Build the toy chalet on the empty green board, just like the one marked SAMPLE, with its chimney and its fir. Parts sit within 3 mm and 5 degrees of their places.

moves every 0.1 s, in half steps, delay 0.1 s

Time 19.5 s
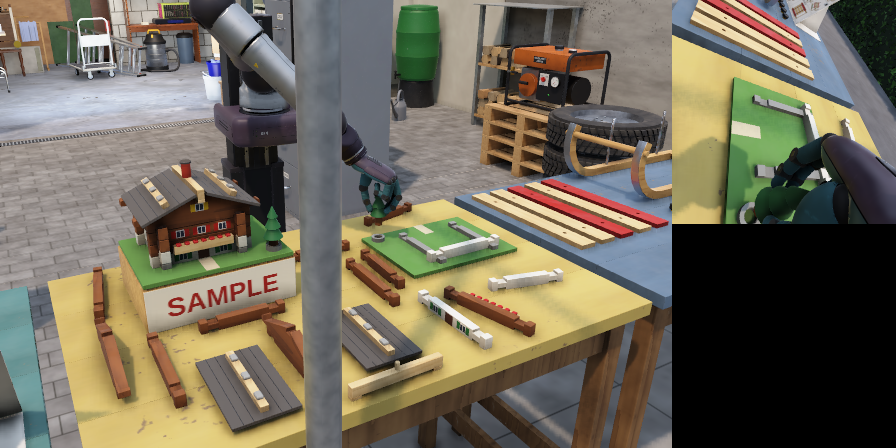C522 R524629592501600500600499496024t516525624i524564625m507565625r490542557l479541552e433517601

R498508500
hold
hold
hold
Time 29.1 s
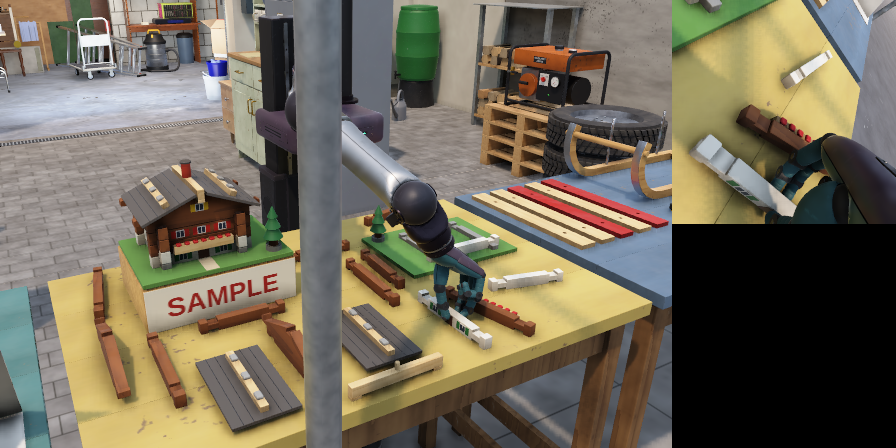C522 R554647502495596473588517544014t515531624i524561625m506561625r490540565l479539559e485566570

R500498502t503523492r500500497
R500494502r500500497l501501498
R500486502t503521492l501501498
R500472506r500500497l500500498
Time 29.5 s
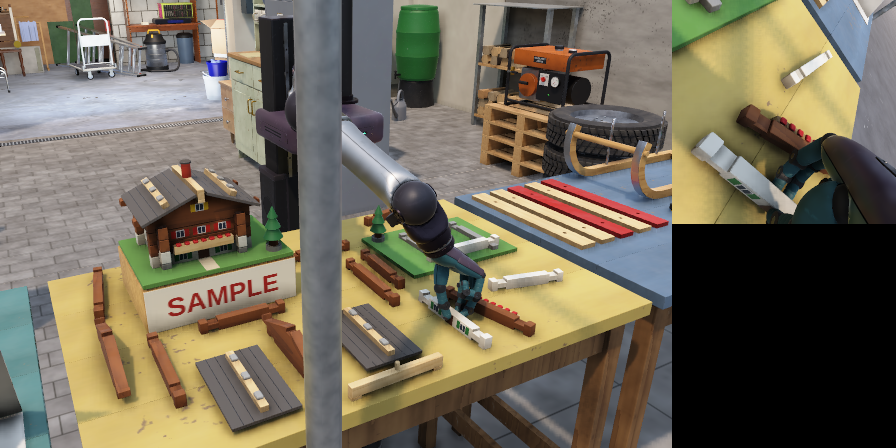C522 R554646502495596473588517544013t515533624i523561625m506561625r490540562l479540555e485565570

R500458510500504500500r500500497l500500498
R500450524500510500500
R500448542500520498500t502520493i499488496r500501497l500501498
R502454572500532498500e430422510
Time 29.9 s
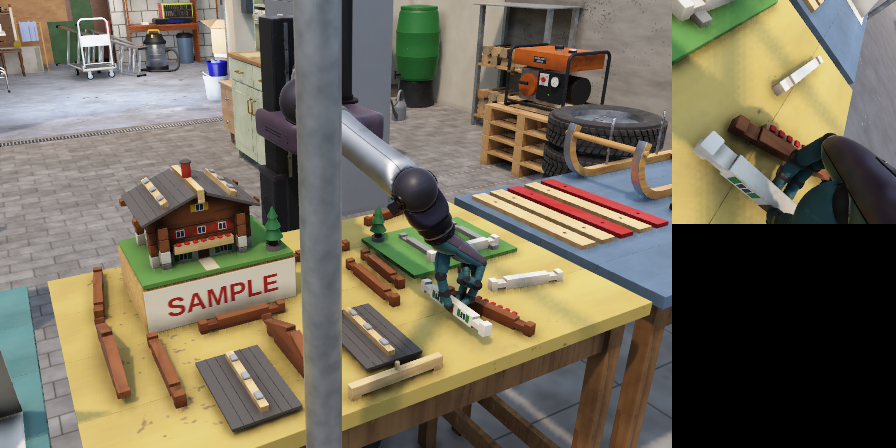C522 R554639505494596473590517539013t515533624i523561625m506561625r490540559l479540553e480558570

R504460600500546498500e430400518
R507466622500556498500i498489496r500501499l500501499
R507472634502560496500
R507478642502562496500
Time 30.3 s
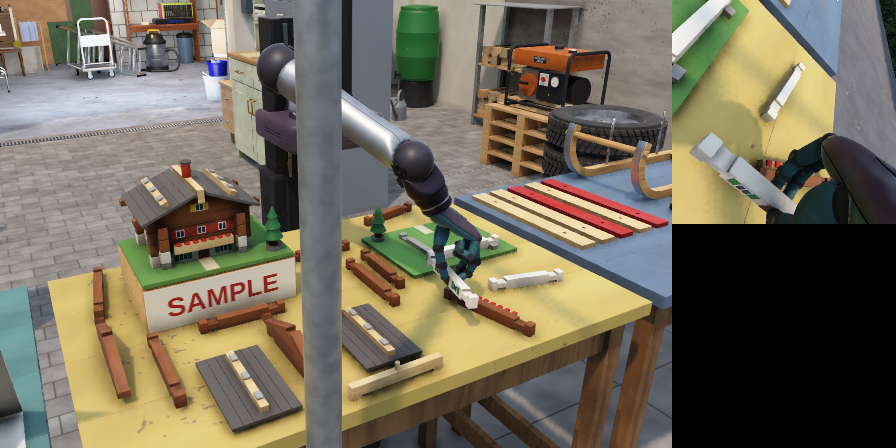C522 R555633526486596475598516508013t515533624i524561625m506561625r490542557l478542552e471538575

R507486644502564496500r499501499l500500499
R505490636502560496500
R503492620502554496500
R502494602502548496500
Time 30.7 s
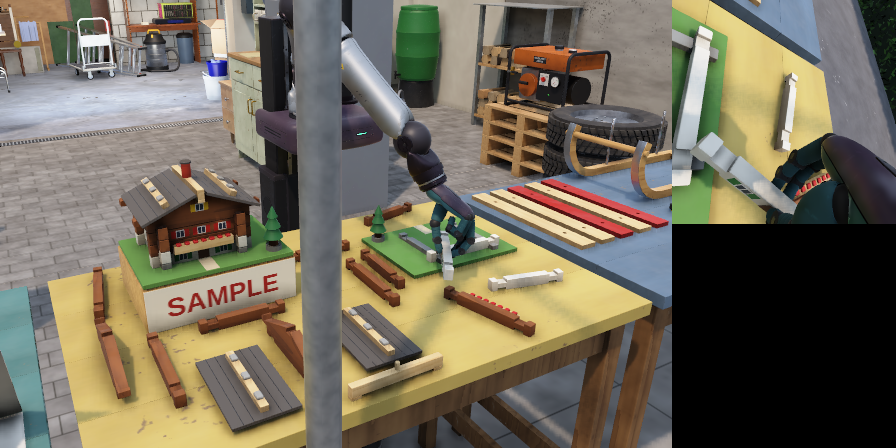C522 R556632546481596481597515479013t515533624i524561625m506561625r490542556l478542551e490510587

R502494594500546498500
R502494592500546498500
R502492592498548498500e657460637
R502496598498550498500e637476639
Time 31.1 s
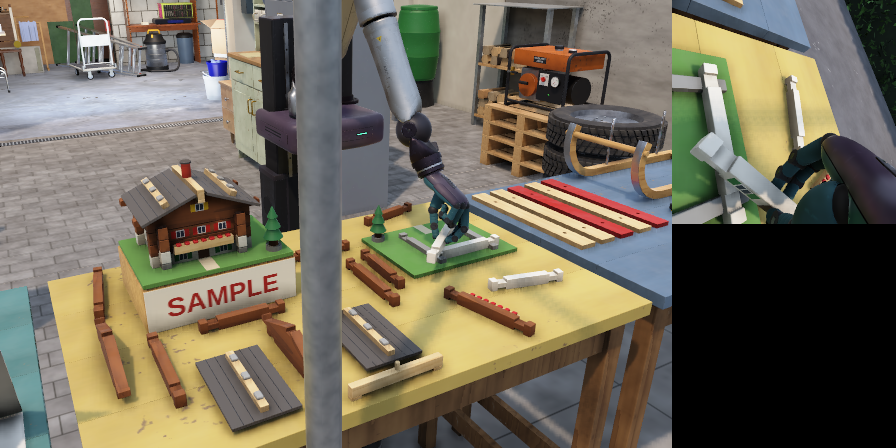C522 R557632564479597488586513451013t515533624i524561625m506561625r490542556l478542551e519498608

R501500608496554500500e625490647
R501506618496556500500e617502659
R501510624498558500500e607512671
R501514622498558500500e595526682
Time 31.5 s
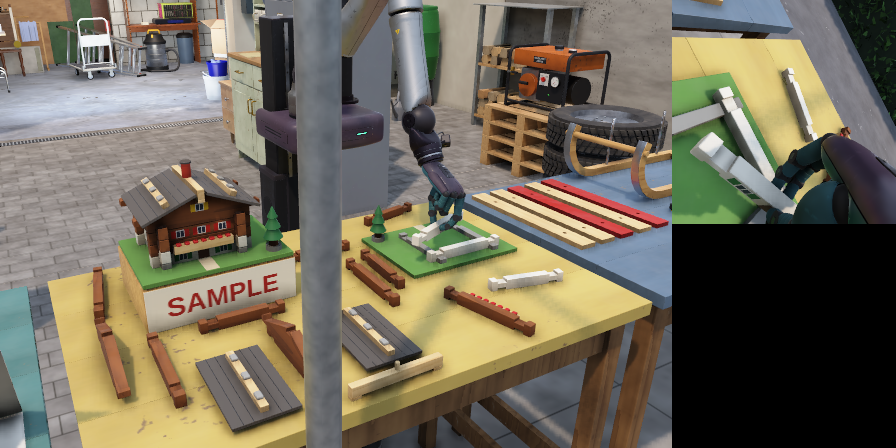C522 R558633583477597494566511426013t515533624i524561625m506561625r490542556l478542551e539497633

R501518612498552500500e583540684
R500520592498542500500e567548668
R500522566498530500500e551548626
R500524540498518500500e534540578
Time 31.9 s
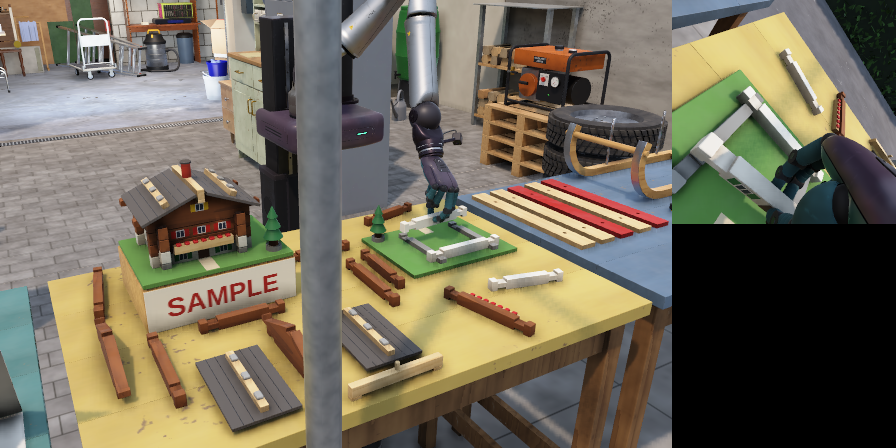C522 R559635597476597498548510413013t515533624i524561625m506561625r490542556l478542551e551503659

R498522520e522530534
R498520508e514520510
Re508510500
hold
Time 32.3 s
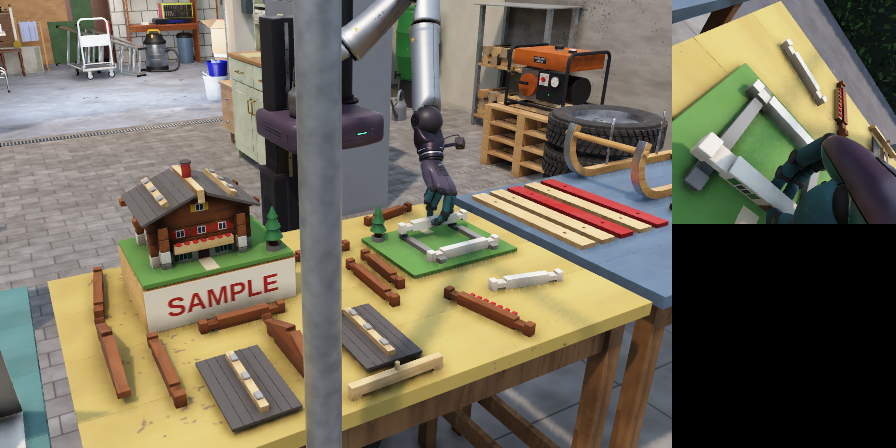C522 R559639599476597499545510411013t515533624i524561625m506561625r490542556l478542551e554507662

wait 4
R496498500
hold
hold
R496500500
R496500500500502500500
hold
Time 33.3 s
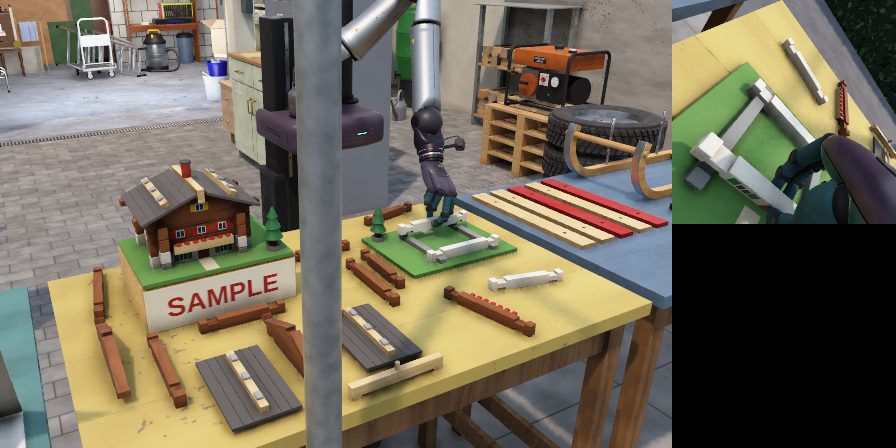C522 R559639599476597499545510411013t515533624i524561625m506561625r490542556l478542551e554507662

R498498500
R498502500
R496514502502500500500
R496524504
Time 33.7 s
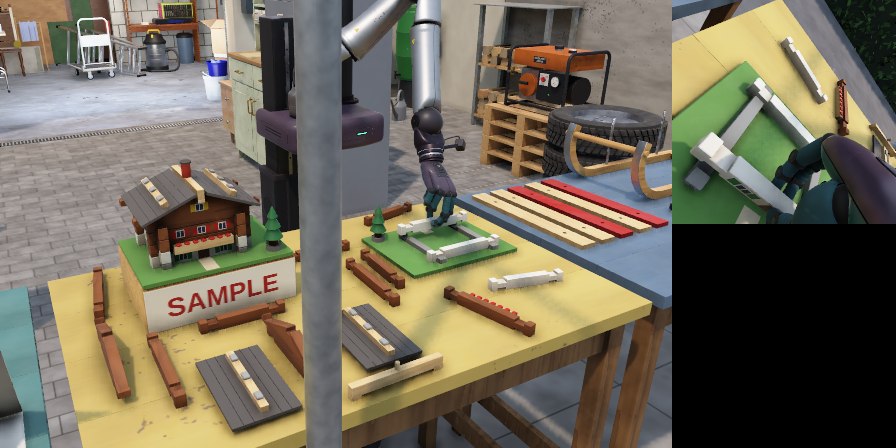C522 R559640599476597499544510411013t515533624i524561625m506561625r490542556l478542551e555507662

R496524502
R498518502
R496512500
R498508502
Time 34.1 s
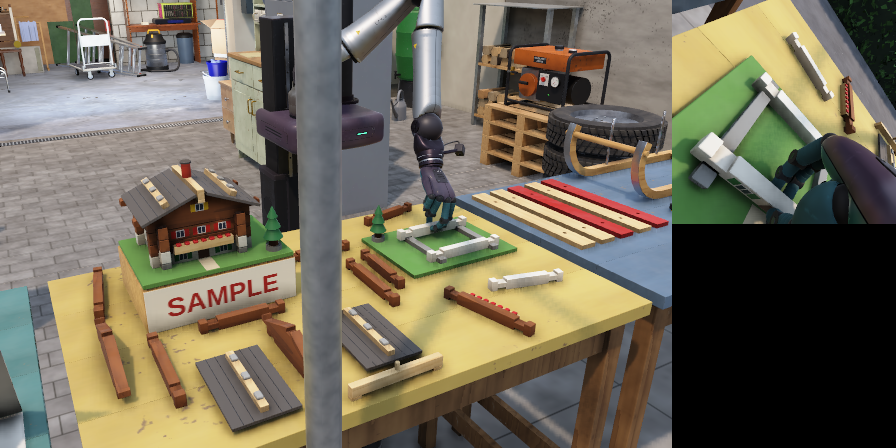C522 R559643600476597500544511411013t515533624i524561625m506561625r490542556l478542551e556509659

R498506500
hold
hold
R498502500t501517494i498490497m500491496
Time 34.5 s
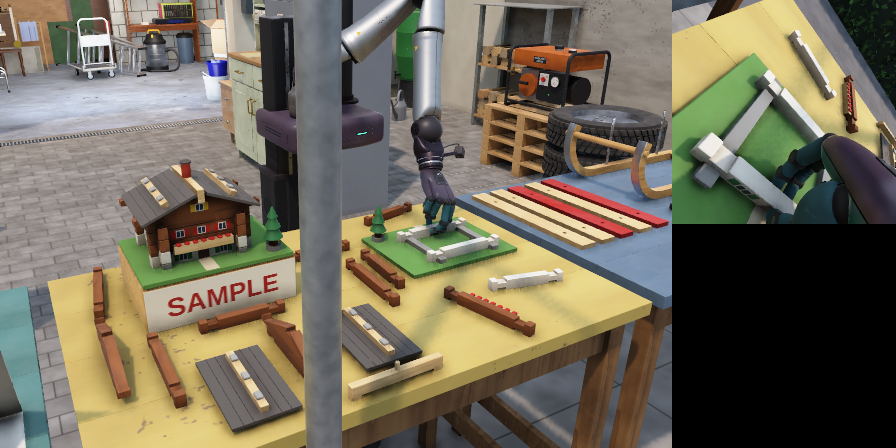C522 R559644600476597500544511411013t515533624i524561625m506561625r490542556l478542551e557510658

R496504500t500507498i499496499m500496499
Rt500499500i500501500m500501500
Rt500498500i500503500m500503500
Rt500496500i500505500m500505500
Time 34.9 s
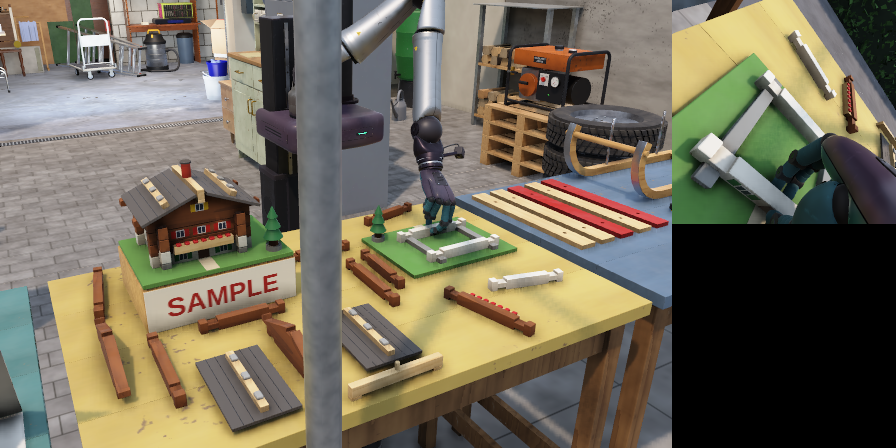C522 R559645599476597500544511411017t515530624i524562625m506562625r490542556l478542551e557510658

Rt500495500i500506500m500506500r500500503l500499503
Rr500499504
Rr501497504l501498506
R498494502t500494500i500506500m500506500r500499505l501500504
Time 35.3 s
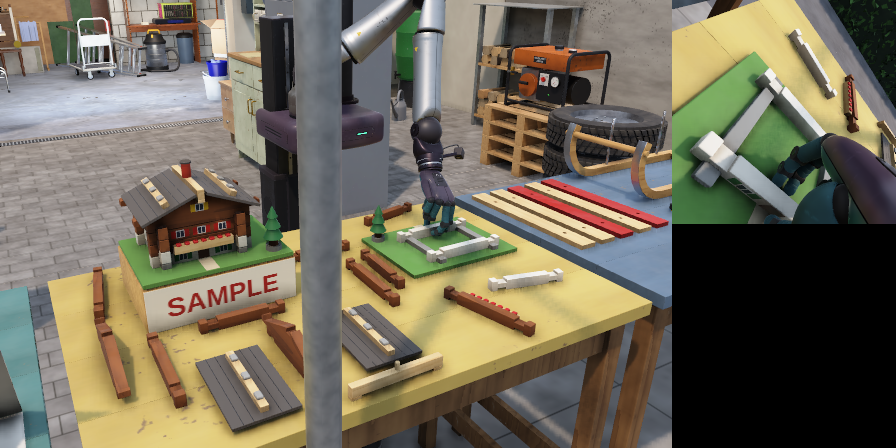C522 R559645599476597500544511411027t515526624i524568625m506568625r490541560l478540554e557510658

R498484502l500500503
R498470502r500500504l500500502
R498454500r500500502
R502450492r500500502
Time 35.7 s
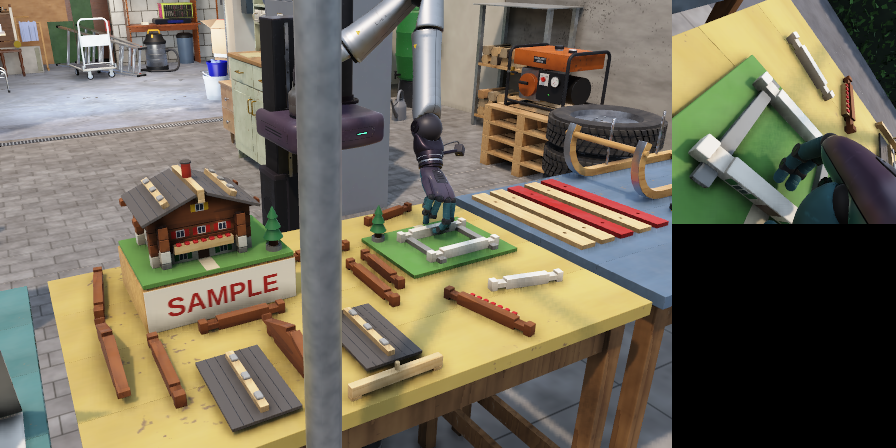C522 R559641600476597500544511411037t515521624i524573625m506573625r490540564l478540558e555508661

R510456480500502498500r500500502l501500501
R526468458500504496500
R544478434500508492500
R558486410500510490500l500499501
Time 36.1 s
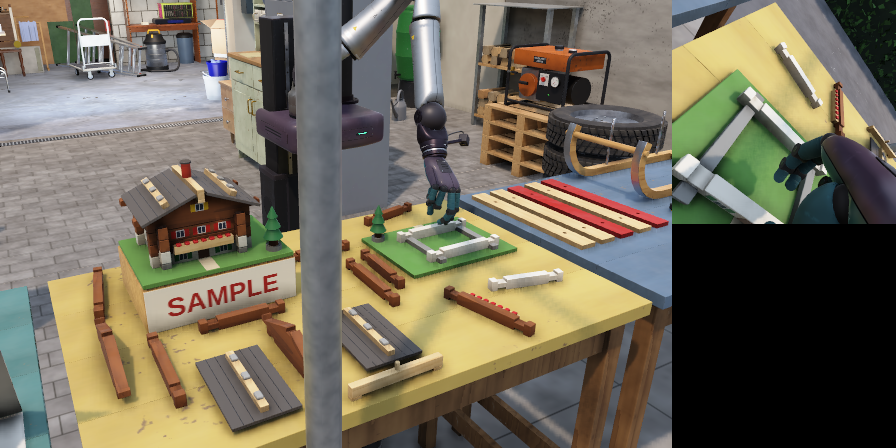C522 R564635592478598500542510410037t515520624i524573625m506573625r490540566l479540559e553506662

R566490394500512488500
R571496386500512486500
R573500382498512484500
R575504380498512484500
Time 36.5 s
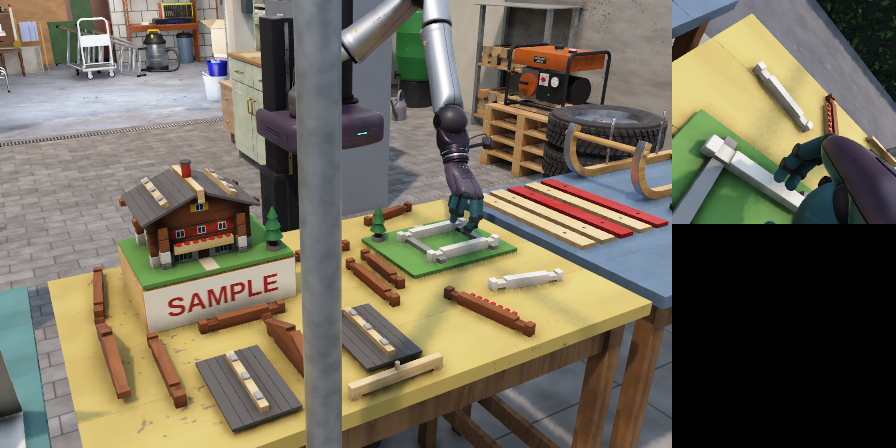C522 R576634573486599502536507407037t515520624i524573625m506573625r490540566l478539560e557511652

R575506382498512484500
R575510382498512486500e536576446
R575512382498512486500e536584448
R571514390498510486500e532588450
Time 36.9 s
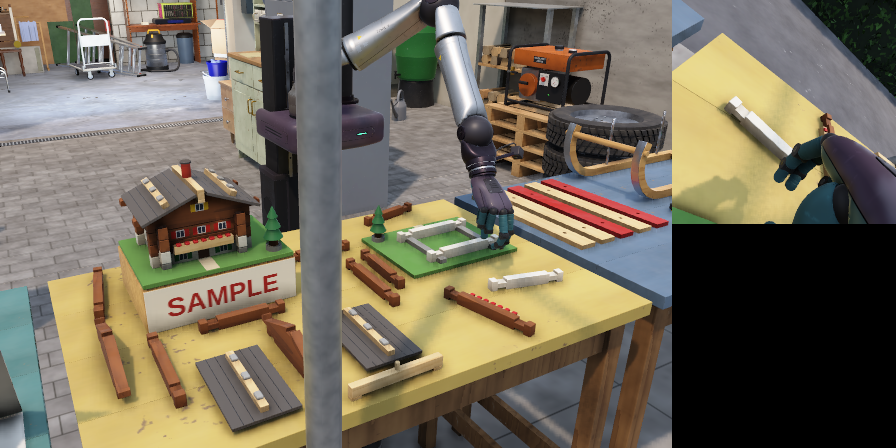C522 R588636555493600502530504405037t515520624i524573625m506573625r490540566l478539560e563523642

R564514402496508486500e524580452
R550516422496508488500e518572460
R534518448
R520520470
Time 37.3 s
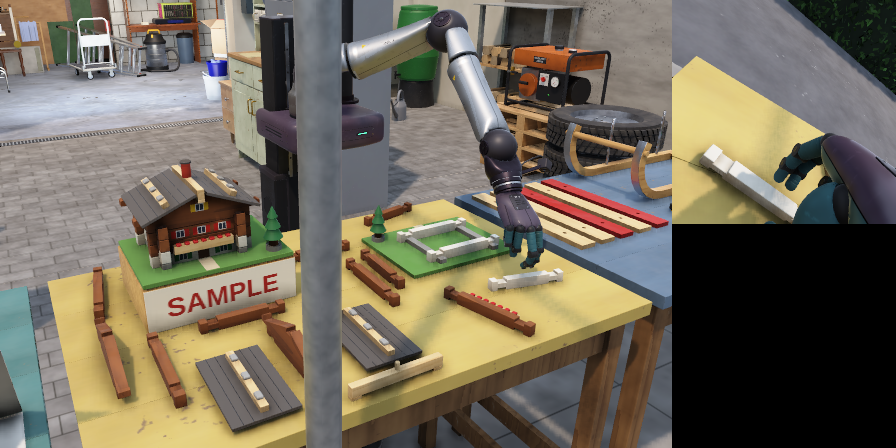C522 R598639540499600500526501403037t515520624i524573625m506573625r490540566l478539560e566535635

R508518486
R500514496
R498508500
hold
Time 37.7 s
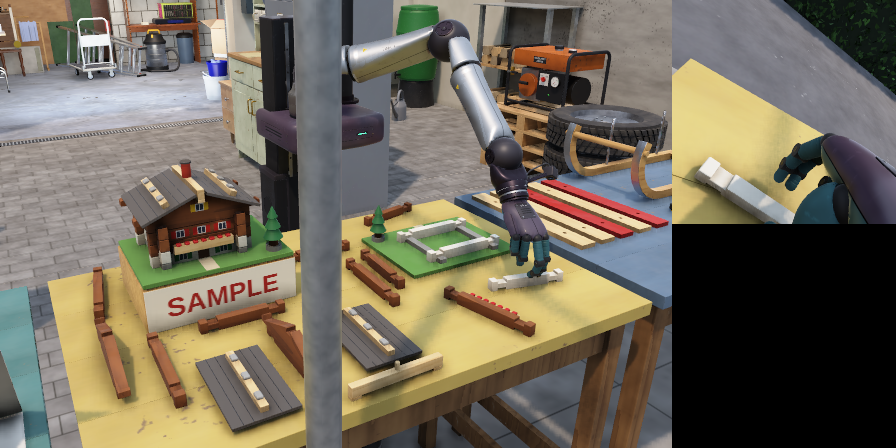C522 R599642539499600500526500403037t515520624i524573625m506573625r490540566l478539560e567538633

hold
hold
R498508500t500504500i500496500m500496500
R498516502
R498524502t500504500i500496500m500496500
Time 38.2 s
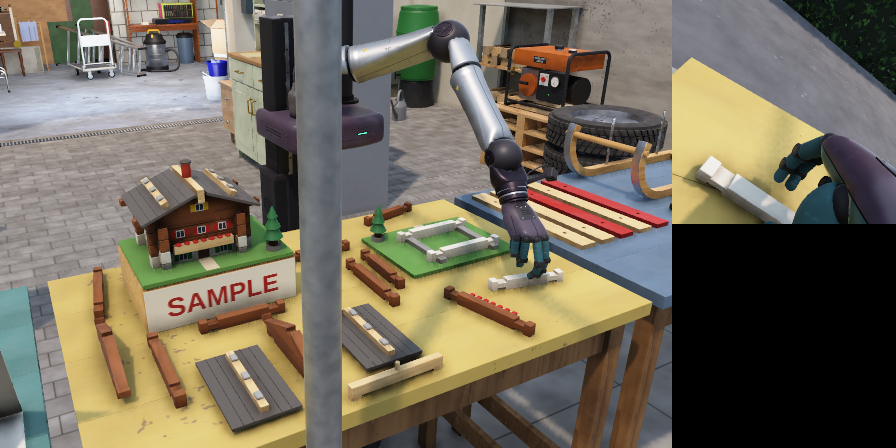C522 R599643539499600500526500403032t515523624i524570625m506570625r490540566l478539560e567539633

R498524502t500504500i500496500m500496500
R498520500i500496500m500496500
R498514500t500503500i500496500m500496500
R496508500t500504500i500496500m500496500
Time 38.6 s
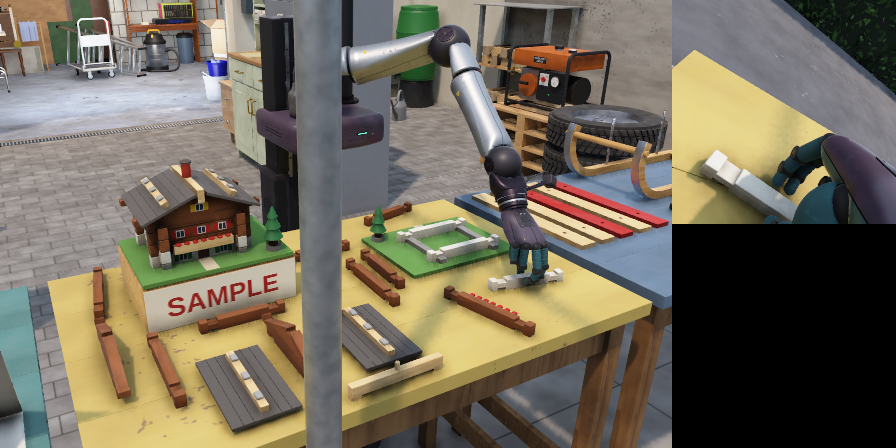C522 R599647539499600500526500403025t515526624i524566625m506566625r490540566l478539560e567542632

Ri500496500m500496500
Rt500504500i500496500m500496500
Rt500504500i500496500m500496500
Rt500504500i500495500m500495500
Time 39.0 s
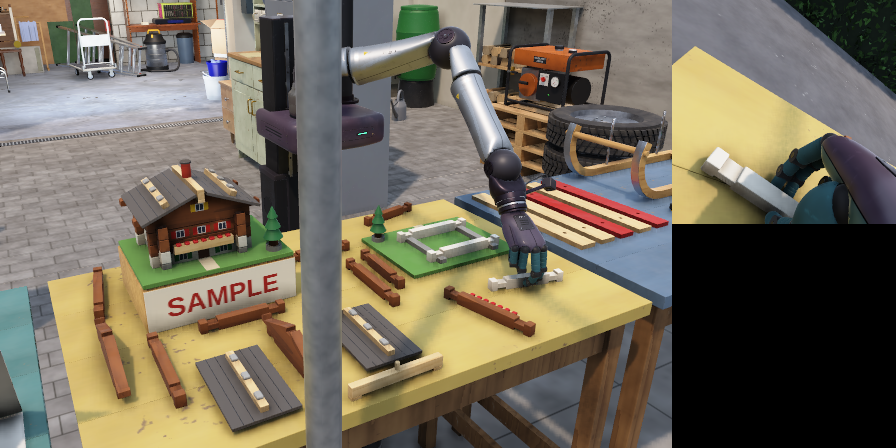C522 R599648539499600500526500403017t515530624i524562625m506562625r490540566l478539560e567542632

Rt500503499i500498499m500499499
Rt501512496i499495498m500495497r500500498l500501498
Rt502521493i498492497m499492496r500500497l501500497
R498494500t503522492i498490497m499490496l501501497
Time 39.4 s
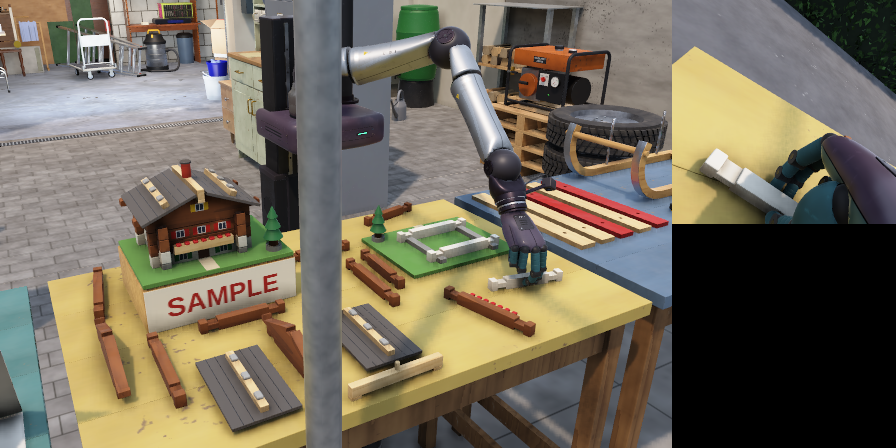C522 R599648539499600500526500403014t515532624i524561625m506561625r490540565l478539558e567542632

R498484500r500500497l501501497
R496470502500502498500i498488496m500489496r500500497
R492458506500506498500t502520493l500500498
R480454514500514500500m500489495r500500497l500500498
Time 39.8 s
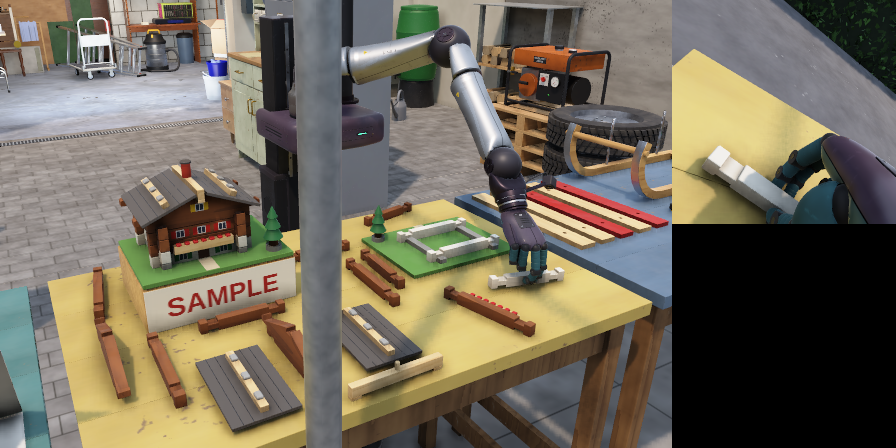C522 R598645539500600500525500403013t515533624i524561625m506561625r490540562l479540555e567539633

R466454524500524500500
R446458540500538500500r500501497l500501498
R428460554500552500500
R416462562500562500500
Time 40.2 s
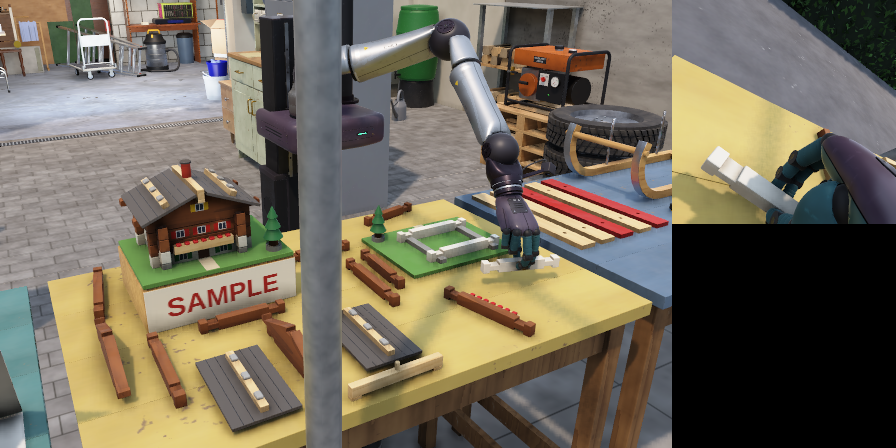C522 R591637545500600500506500400013t515533624i523560625m507560625r490541558l479541553e569538645

R408466568500568502500r500501498l500501498
R406472568500572502500e511550612
R404478570500572502500e506554596
R404486570500572502500r499501499e502552580
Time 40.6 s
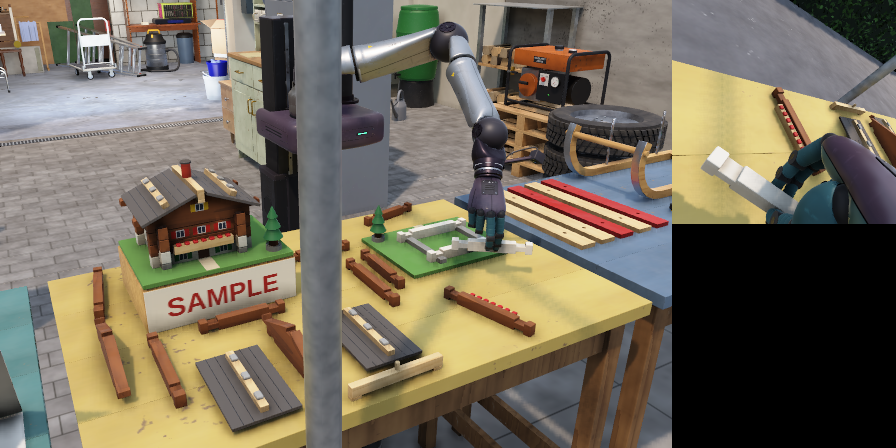C522 R577633556500600500467500406013t515533624i523560625m507560625r490542556l478542551e572545663

R404494570500572502500e498542568
R404500570500572502500e496536556
R404502570500572500500e496536542
R408506566502568500500
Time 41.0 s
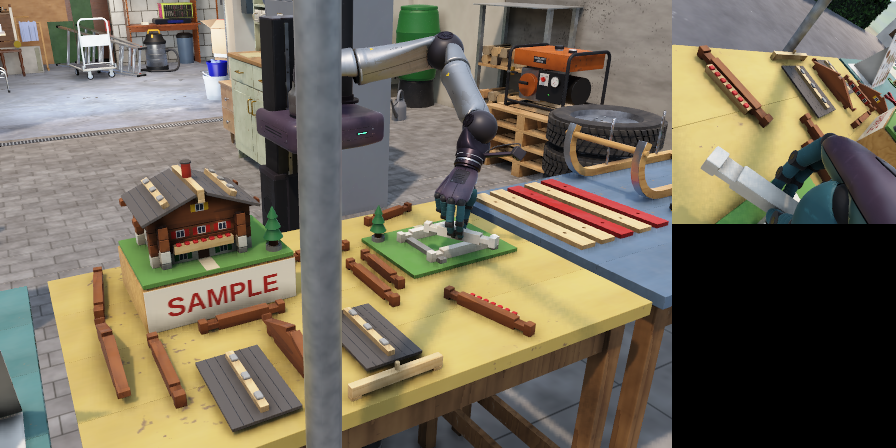C522 R561632568500600500432500427013t515533624i523560625m507560625r490542556l478542551e571551674

R418508560502560500500
R434512546502548502500
R454516534502534502500
R472516520502520502500
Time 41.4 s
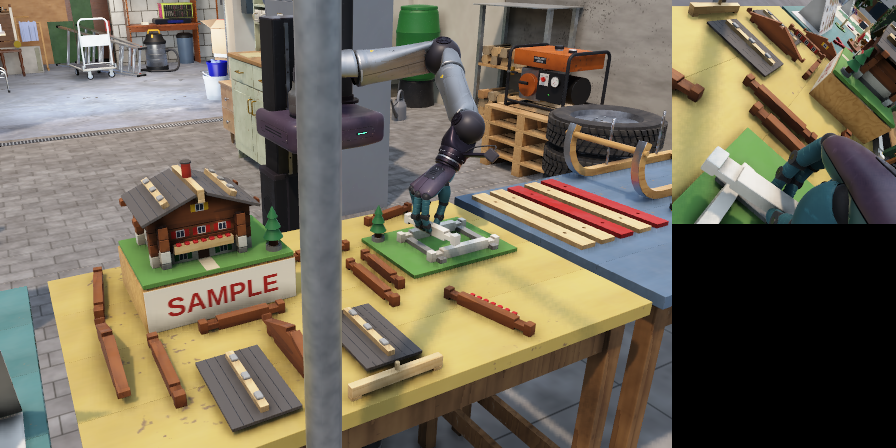C522 R551633576500600500415500448013t515533624i523560625m507560625r490542556l478542551e571554677

R484518510
R492514504
hold
hold
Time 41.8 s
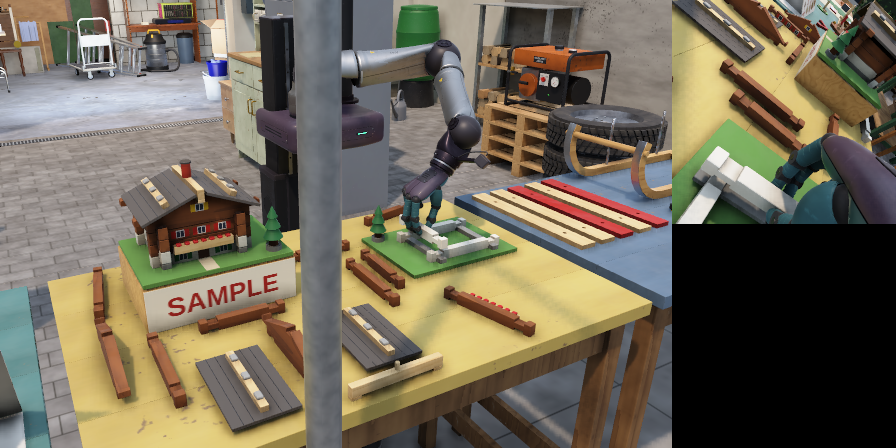C522 R549636578499600501411500453013t515533624i523560625m507560625r490542556l478542551e571555676

hold
R496500500
hold
R498502500
R498510500498500500500
R498522502496498500500
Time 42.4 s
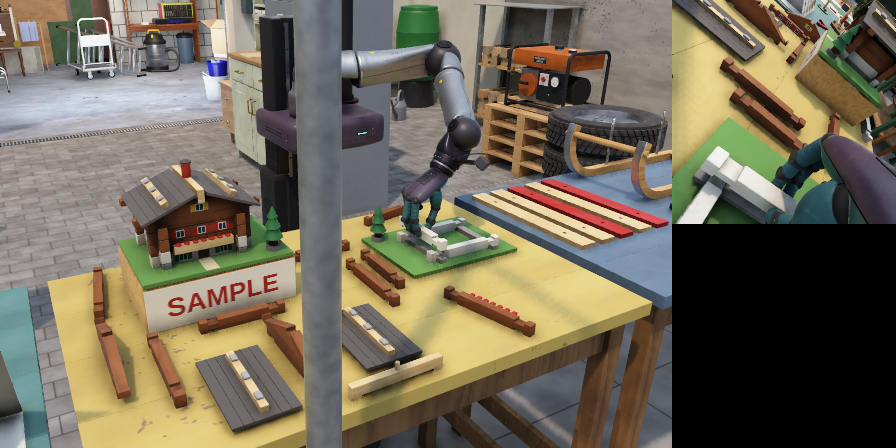C522 R549637578499600501412500453013t515533624i523560625m507560625r490542556l478542551e571555676

R498524502
R498520502
R498514500
R498510500
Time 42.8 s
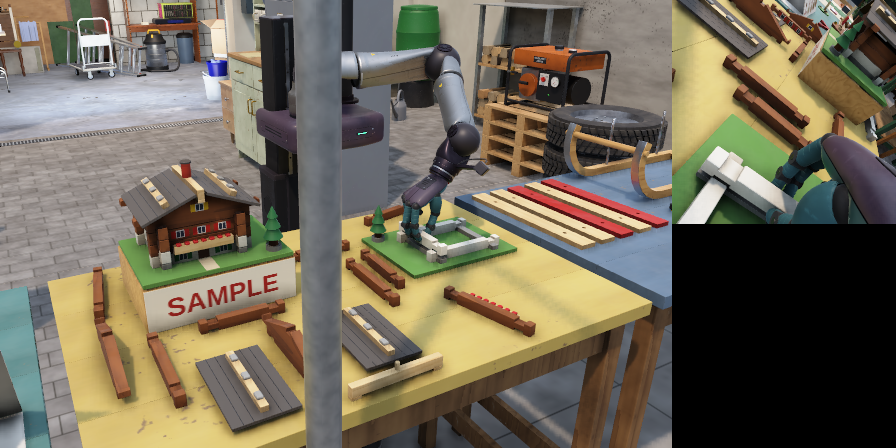C522 R549641578499600499412499453013t515533624i523560625m507560625r490542556l478542551e571558676

hold
hold
R498500500
hold
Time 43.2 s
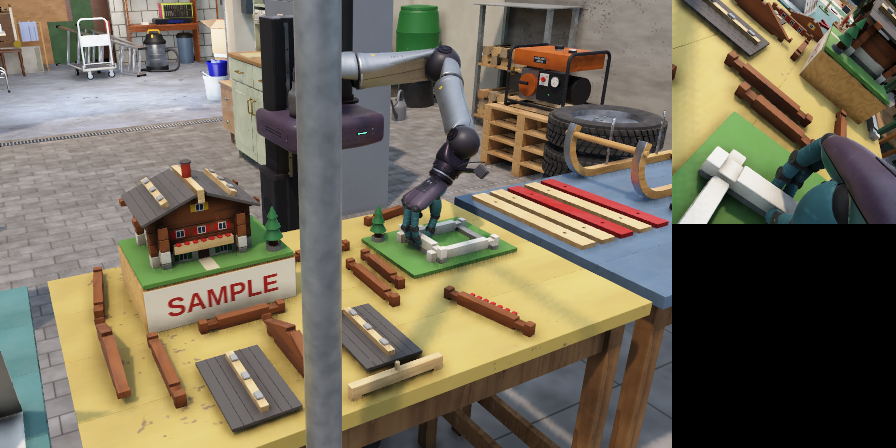C522 R549642578499600499412499453013t515532624i523560625m507560625r490542556l478542551e571558676

hold
R498502502t501511497i499495498m499495498
Rt500501500i500501500m500500501
Rt500498500i500502500m500502500
Rt500496500i500504500m501504500
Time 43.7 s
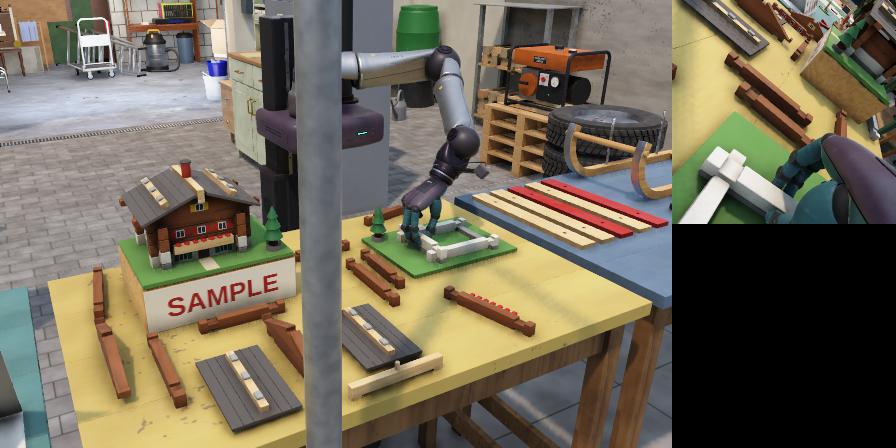C522 R549642578499600499412499453016t515531624i524562625m507562626r490542556l478542551e571558676

R498502500t500494500i500506500m500507499r500499502l500499501
Rt500494500i500506500r501497503l501497503
Rt500497500i500504500r500499506l500499504
Ri500501500m499501500r500499504l500499503
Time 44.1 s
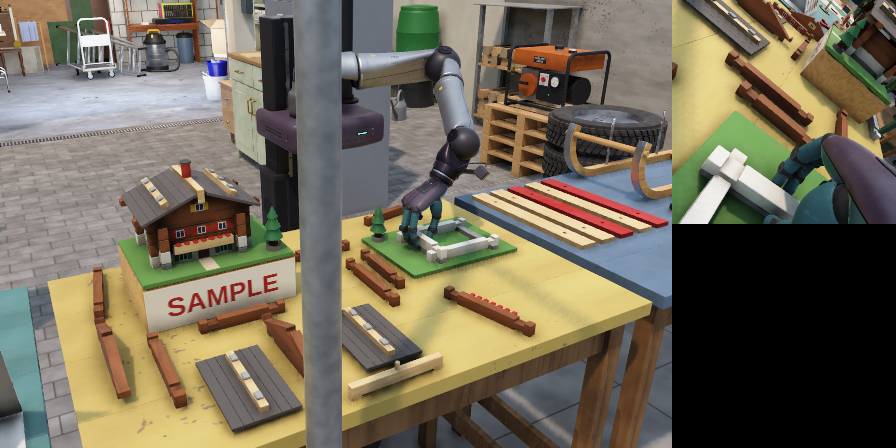C522 R549642578499600499412499453028t515525624i524568625m507568625r490540560l478540554e571559676

R496494502t500492500i500508500m499508500r500500503l500500506
R496484502r500500502e498502508
R496470502r500500502e498490506
R496454500r500500502e496480512
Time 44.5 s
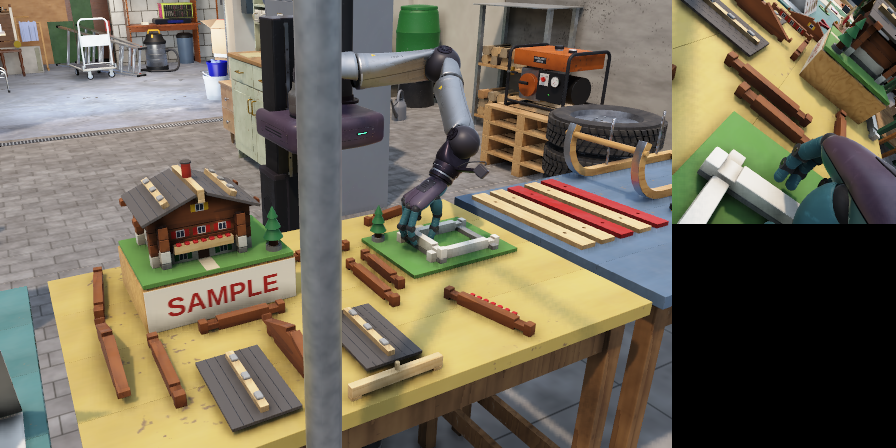C522 R549639578499600499412499453043t515518624i524576625m506576625r490540563l478540559e571558677

R484448502498506498500r500500502
R464450504496514496500r500500502
R436452506492524492500r500500502
R406460508488534490500
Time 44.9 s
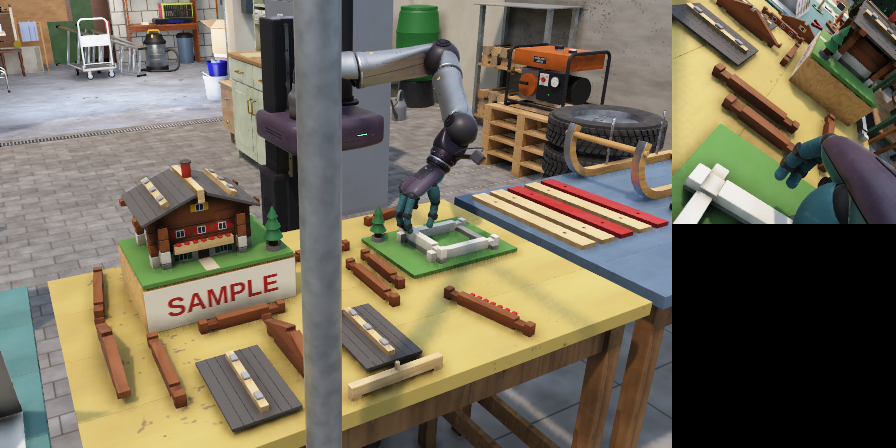C522 R542631578502600496408500460044t515517624i524576625m506576625r490540566l478540559e571553678

R382466509484544488500e502482496
R366472513480550486500e502488486
R360476513478554486500e506494480
R356482513476554488500
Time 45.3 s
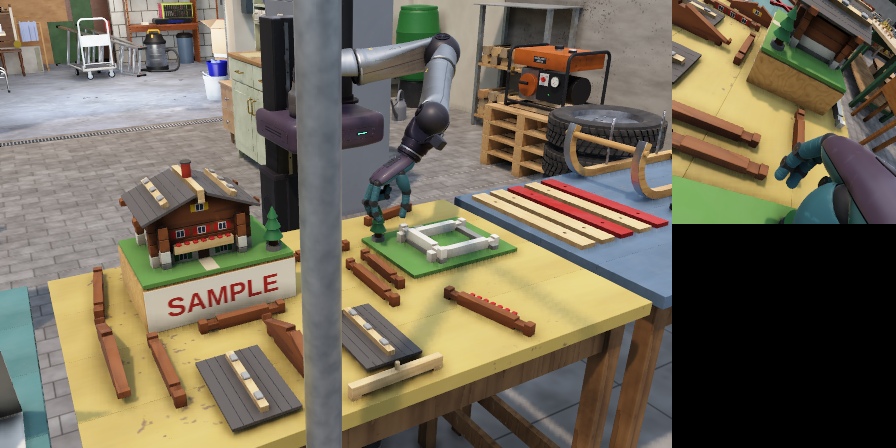C522 R524627580507599486401504484044t515517624i524576625m506576625r490540566l478540559e571550676

R356484515476554492500
R356488515476556494500
R356488515474556494500e510514434
R356488515474556496500e508518420
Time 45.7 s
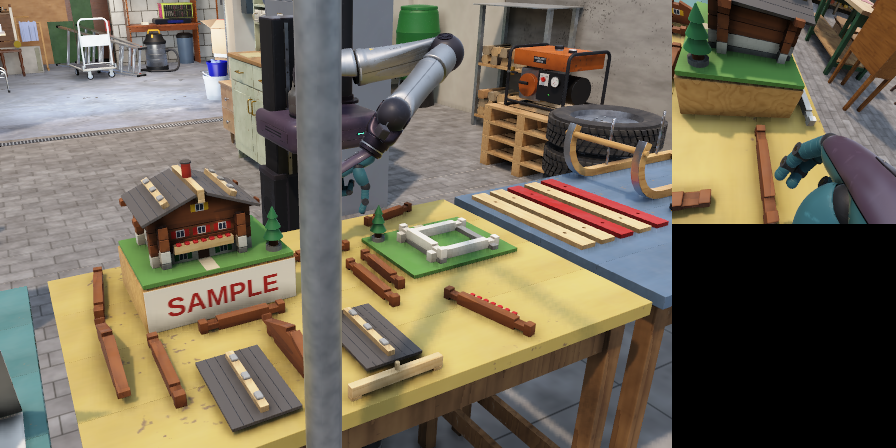C522 R498625582503595468402509518044t515517624i524576625m506576625r490540566l478540559e572550667

R356488515474556498500e508522410
R358490513474556502500e506524402
R358490513474556504500e497530388
R360490513474554506500e489530380
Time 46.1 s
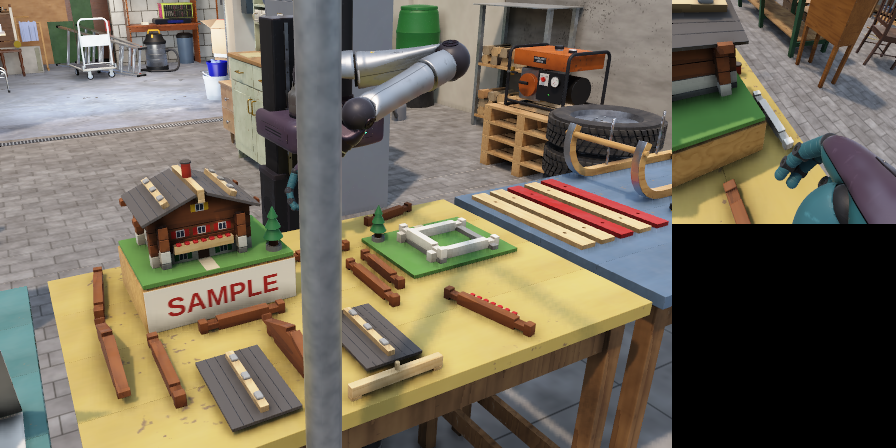C522 R474623583490589455413514547044t515517624i524576625m506576625r490540566l478540559e573554650

R360492513476554508500e479534370
R360494513476556510500e471538366
R366500513478554510500e463546368
R378502511480548510500e455550380
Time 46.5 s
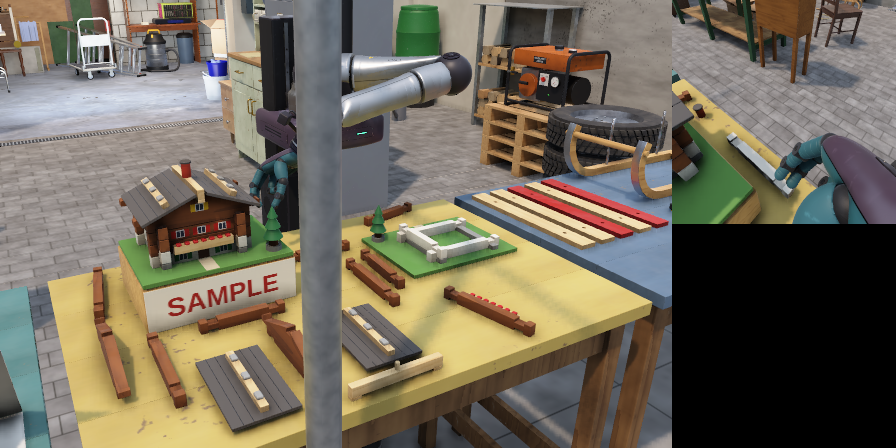C522 R453622585473582450428517567044t515517624i524576625m506576625r490540566l478540559e568560628

R400508508484538510500
R428512506488528508500
R456512504492518504500
R476508502496510502500
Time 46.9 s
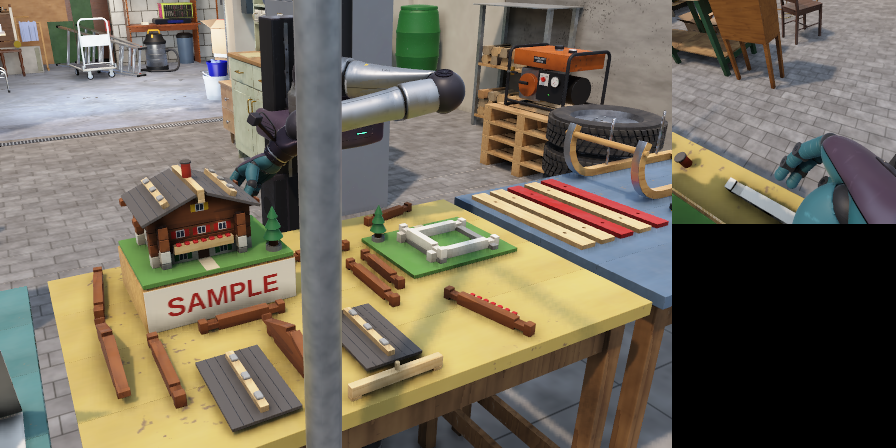C522 R439623586460577450441519578044t515517624i524576625m506576625r490540566l478540559e562566615

hold
hold
hold
hold
B496500500
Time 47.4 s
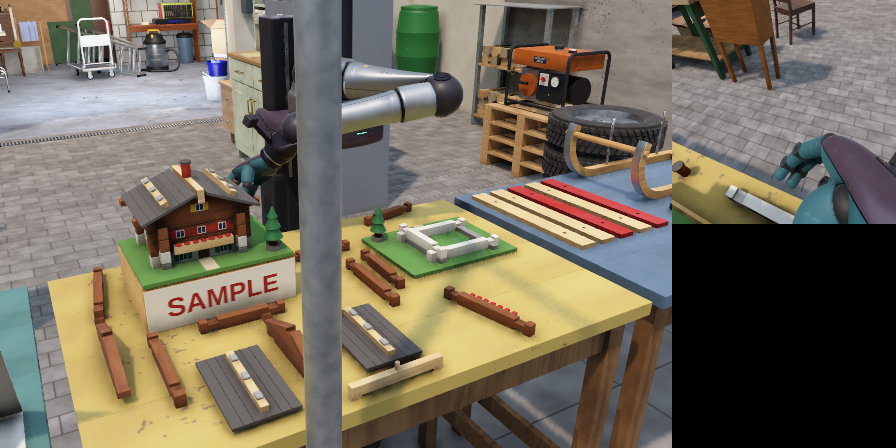C522 R438624586458576451442520579044t515517624i524576625m506576625r490540566l478540559e561567614

B486501500
B476501500
B474501499
B484501499
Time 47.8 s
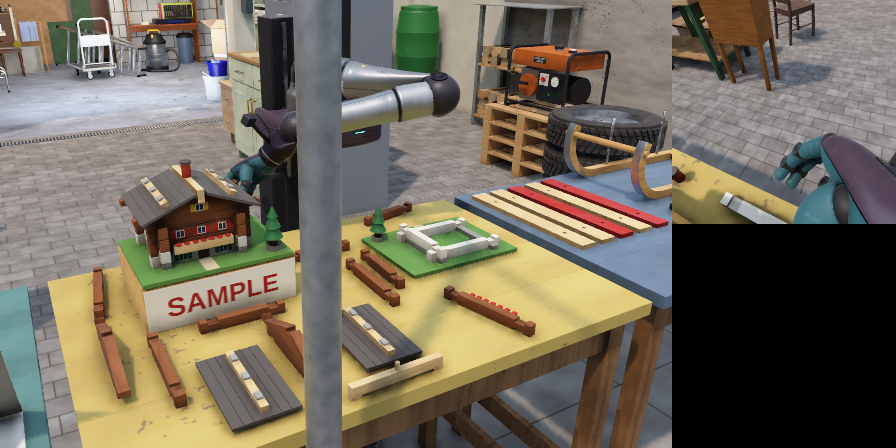C522 R434623594458576450442520579044t515517624i524576625m506576625r490540566l478540559e558566621

hold
hold
hold
hold
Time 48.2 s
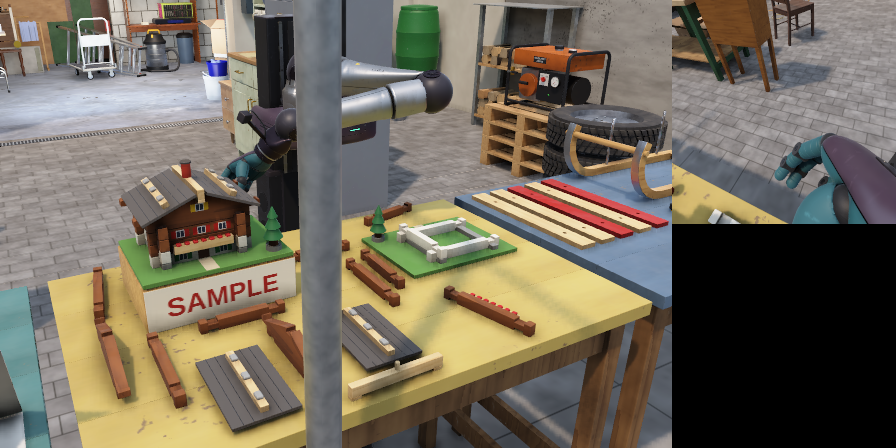C522 R434624594458576451442520579044t515517624i524576625m506576625r490540566l478540559e557567622

hold
hold
hold
R502526488
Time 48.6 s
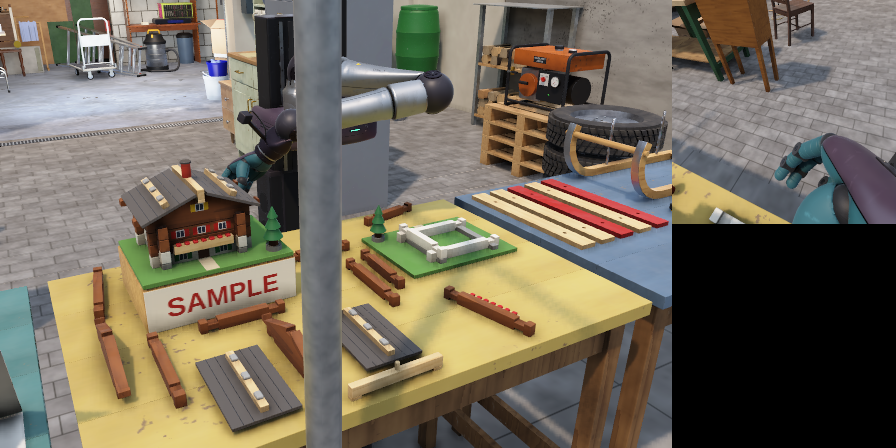C522 R434624595458576451442520579044t515517624i524576625m506576625r490540566l478540559e557567622

R506550478
R508564472
R506560472502500500500e496542500
R504548480
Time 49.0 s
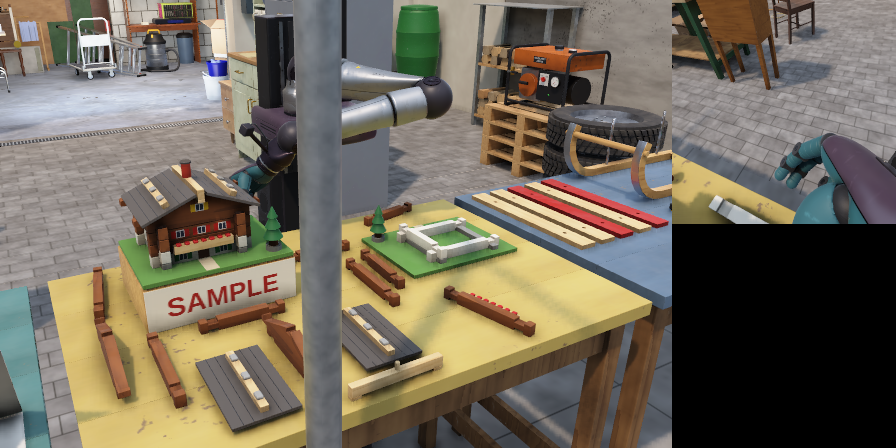C522 R435633590458576451442519579044t515517624i524576625m506576625r490540566l478540559e557571622

R502534486
hold
R500508498
hold
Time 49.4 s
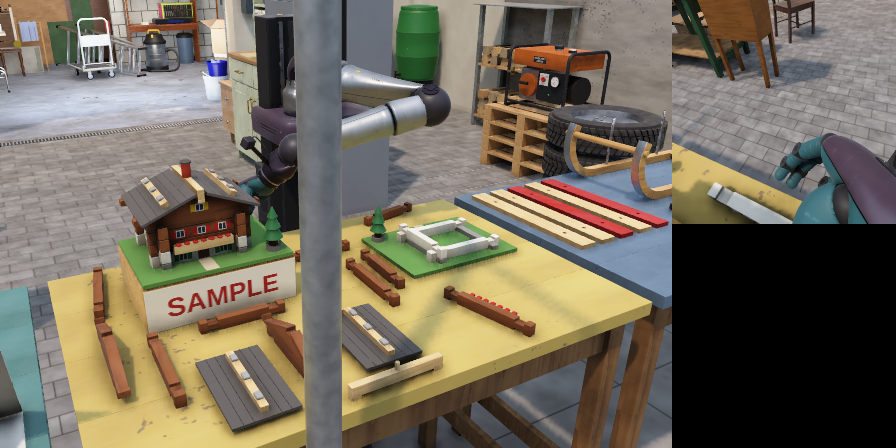C522 R436637589458577451442519579044t515517624i524576625m506576625r490540566l478540559e556575622

hold
R498500500
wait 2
R500512494t500505500i500495500m500496500
R502526490
R502536488i500495500m500496500
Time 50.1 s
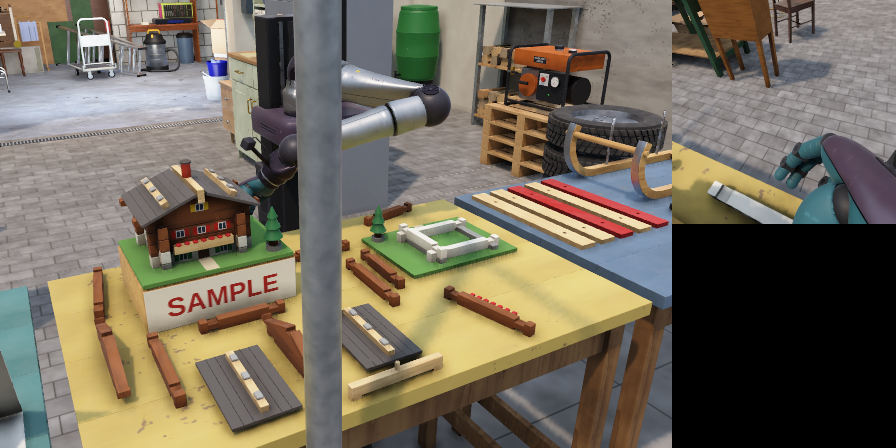C522 R436638588458577451442519579038t515520624i524572625m506573625r490540566l478540559e556575622

R502540490t500504500i500495500m500496500
R502538494t500504500i500495500m500496500
R500532496i500495500m500496500e496524504
R500524498t500504500i500495500m500496500
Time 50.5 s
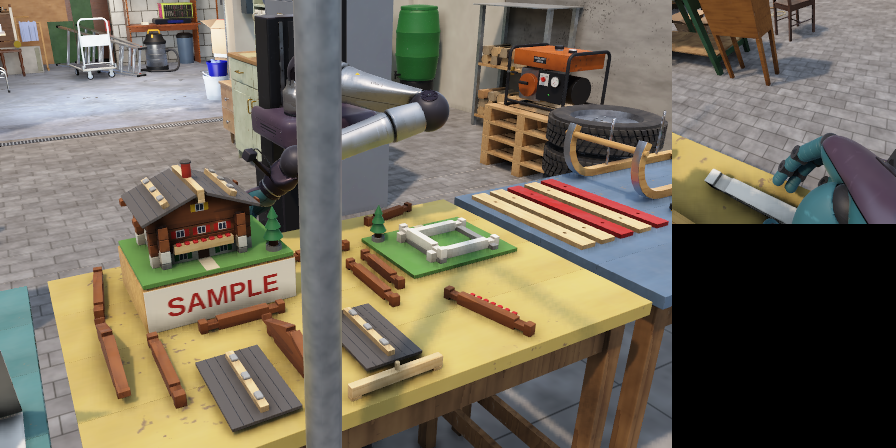C522 R436644586458577451442519579029t515524624i524567625m506569625r490540566l478540559e555579622

R498518500t500504500i500495500m500496500
Rt500504500i500495500m500496500
R498504500t500504500i500495500m500496500
Rt500504500i500495500m500496500
